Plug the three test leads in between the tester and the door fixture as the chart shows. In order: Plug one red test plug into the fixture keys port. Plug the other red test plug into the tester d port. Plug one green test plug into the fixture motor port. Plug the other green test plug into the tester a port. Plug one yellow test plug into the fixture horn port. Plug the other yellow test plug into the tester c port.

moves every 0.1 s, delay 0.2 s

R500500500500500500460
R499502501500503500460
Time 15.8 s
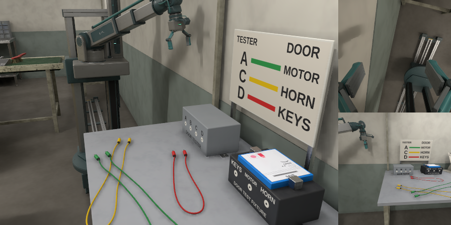C520 R520542603515599496416511447096e493494620

R498504502501506501460
R496508503502512502460
R495511504504517502460
R492514505505521502461
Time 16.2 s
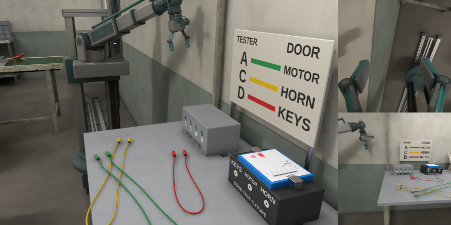C520 R519542603515599496414511450074e493494620

R491515506505523502500
R489515506505524502500
R489516505505524502500
R488516505506524501500
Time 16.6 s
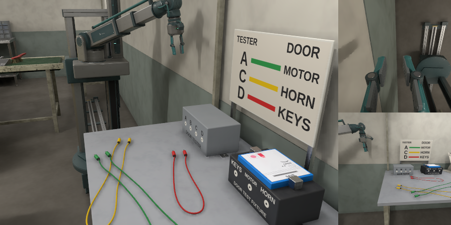C520 R517547605512599498404511473028e492498621

R488516505506523501500
R488515505506523500500
R489515505506523500500
R489515505506524499500
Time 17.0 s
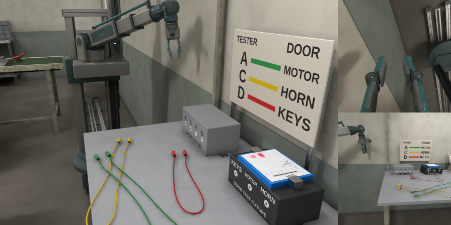C520 R513552607511599502401511501028e489502621

R490515505506524499500
R490515505505524499500
R491515506505524499500
R491515506505523498500
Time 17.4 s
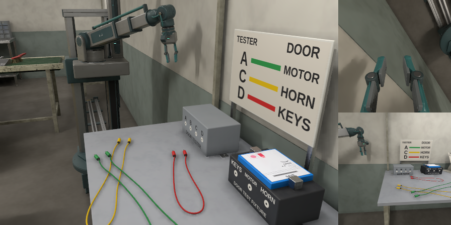C520 R509557609513599506405510530028e485507621

R492515506505523498500
R492515506505523497500
R494515506505524497500
R494515506505524497500
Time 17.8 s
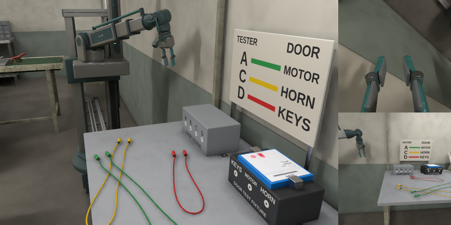C520 R507563611517598507417510555028e480512623

R495515507504524497500
R496516507504524497500
R497515507504524496500
R497515507504523496500
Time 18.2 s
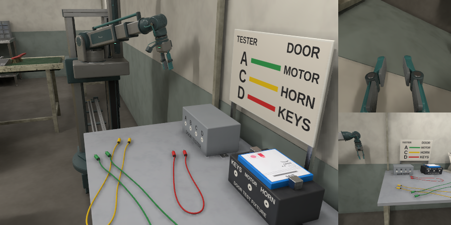C520 R505568613522597507436509577028e475517625

R498515507503523496500
R498515508503523496500
R499515508503524495500
R499514508503524495500
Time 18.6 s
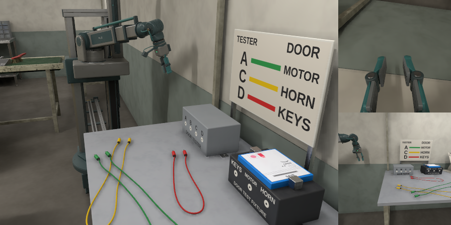C520 R504573615528596504460508591028e470522629

R500515508502524495500
R500515508502524495500
R500515508502524495500
R500514508501523494500
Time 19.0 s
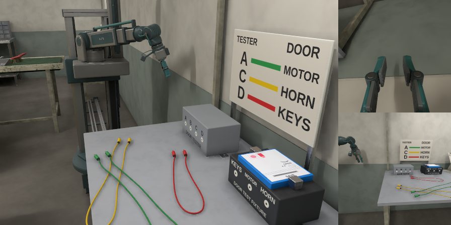C520 R504578618534594498488506599028e467527635

R501515508501523495500
R501515508500523495500
R501514507500524495500
R501515508500524494500
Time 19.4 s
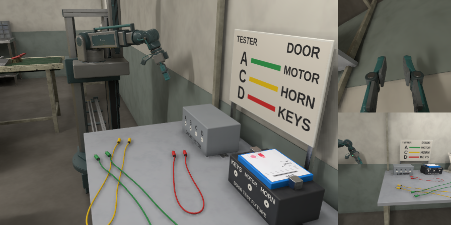C520 R504583621538592489516505599028e464533642

R501514508499524494500
R501515508499524494500
R500515508499524495500
R499514507499524495500
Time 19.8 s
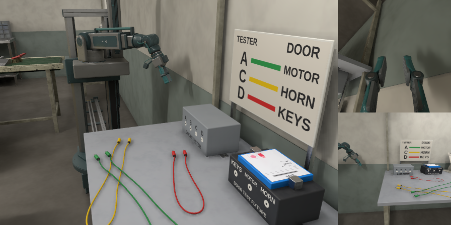C520 R505588623539589478543503590028e462538650

R499514507498523495500
R499514507497523495500
R499514507497523495500
R498514507497524496500
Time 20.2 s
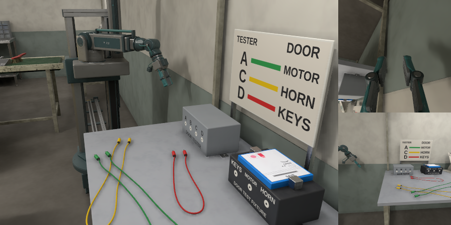C520 R504593626537586466566502575028e463543658

R497514506497523496500
R497513506497521497500
R497510505497516497500
R498506503498511498500
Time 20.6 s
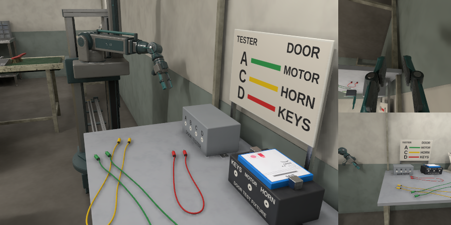C520 R504598628530583453584501554028e465549666

hold
R500501500
hold
hold
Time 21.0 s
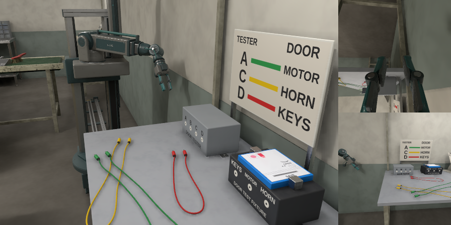C520 R503600629526581448590500543028e466552670

hold
R500499500
R500495500e500495500
R500487500e500487500
R500478500e500478500
R499471500e500471500
R499465500e501466501
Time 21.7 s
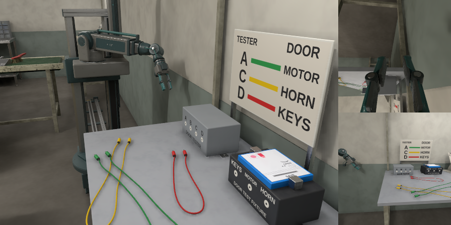C520 R503599629525581448590500543028e466550670

R500468500e500469500
R500472500e501472500
R500475500e501474500
R500473500e500473500
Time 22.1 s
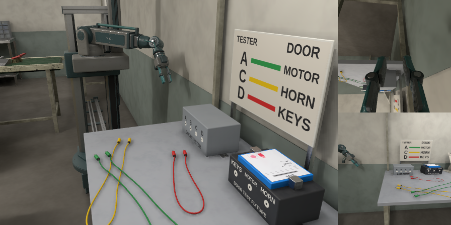C520 R503588629526581448590500543028e466540670

R500474500e501474500
R500479500e501478500
hold
hold
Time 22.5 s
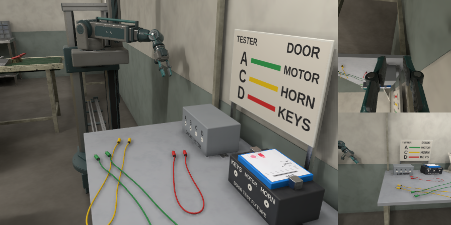C520 R503579629526581448590500543028e466531670

hold
hold
hold
hold
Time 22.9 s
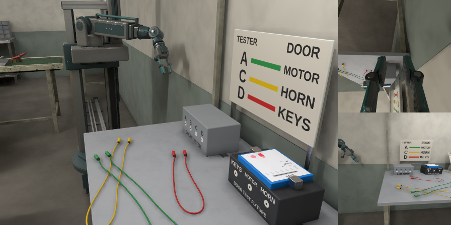C520 R503576629525581448590500543028e466528670

hold
B505500497
B515500492
B526500485
B537500479
B546501474
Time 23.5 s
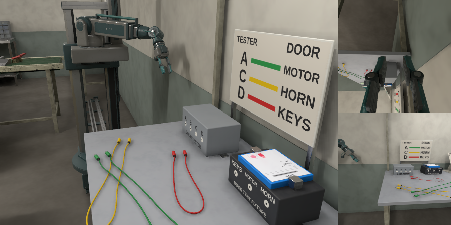C520 R503576626525581447590500543028e466528667

B555502470
B561504466
B566505462
B569507460
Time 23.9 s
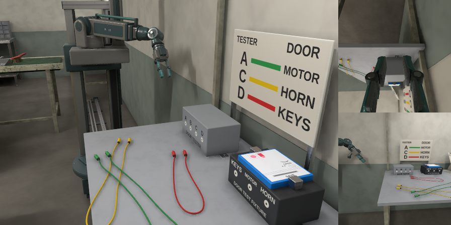C520 R501576600521581446593500536028e468528644

B570509460
B570512461
B567513462
B562514464
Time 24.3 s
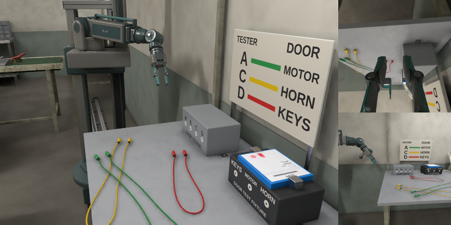C520 R497576561515581444597500526028e469528608

B556514467
B549513471
B540512475
B531511481
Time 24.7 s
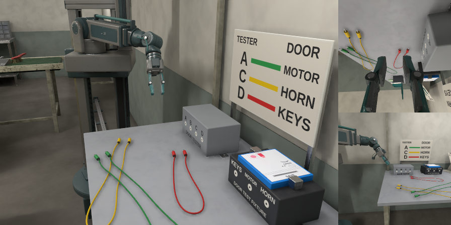C520 R493576525509582443599500515028e469528575

B521507487
B510503494
hold
hold
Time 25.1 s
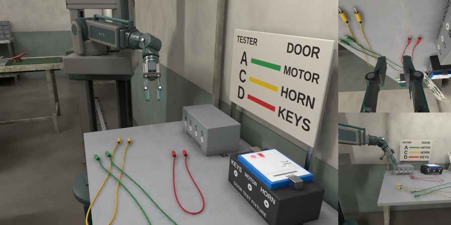C520 R490576506506582442600500510028e469528557

hold
hold
hold
hold
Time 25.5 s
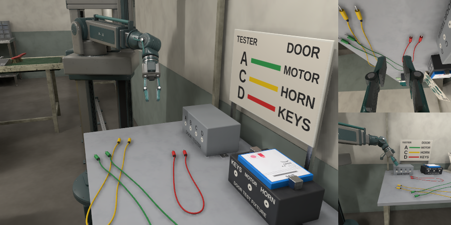C520 R489576506506581442600500509028e469528557

hold
R504503495504500500500
R508507489508500501500
R514512481514500502500
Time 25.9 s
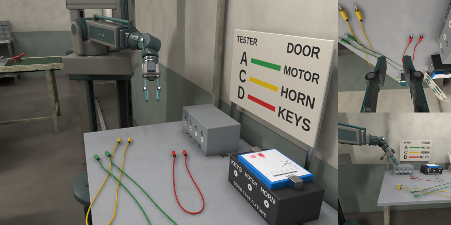C520 R489576505506581442600500509028e469528557

R518516475519500502500
R521518471522500503500
R522518469523500503500
R522518469523499503500
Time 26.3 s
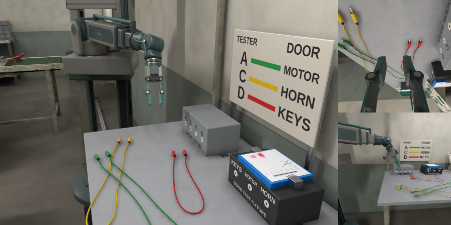C520 R493579500504588453600500509028e474527546

R522517469523499502500
R522517469524500502500
R522517469524500503500
R522517469524500503500
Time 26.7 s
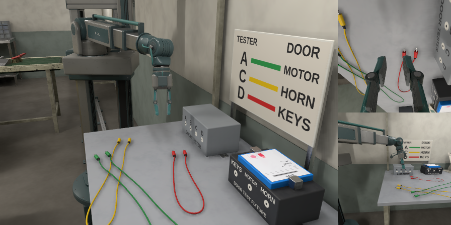C520 R500585490502598479600500510028e484528522

R522517469523500503500
R522517469523500503500
R523517469523500503500
R522517469523500503500
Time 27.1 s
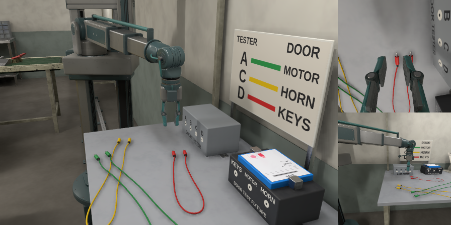C520 R507591479499600507600500510028e494533496

R522518470523500503500
R520518474521500502500
R517518478518500502500
R511515486512500501500
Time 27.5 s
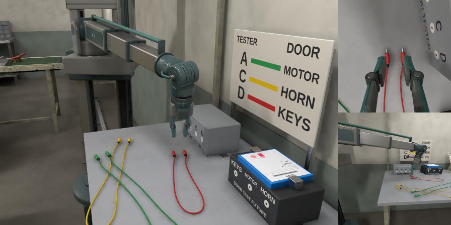C520 R515597468496594533600500510028e503541471

R506512493508500501500
R503507498
hold
hold
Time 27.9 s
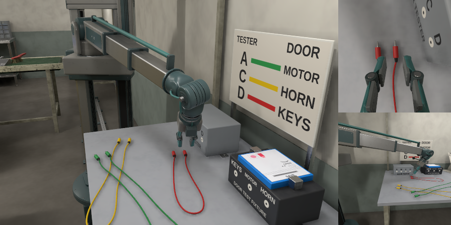C520 R519603463495587549600500510028e509549456

hold
R499507507500499500500
R498514513500498500500
R498522515
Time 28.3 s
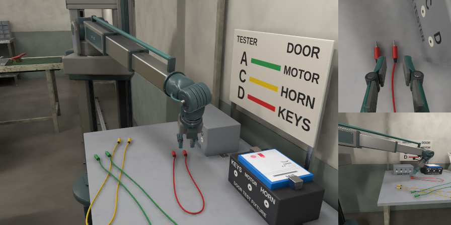C520 R519604462495587550600500510028e509551455

R499524511
R499522505
R500517501
R500511500
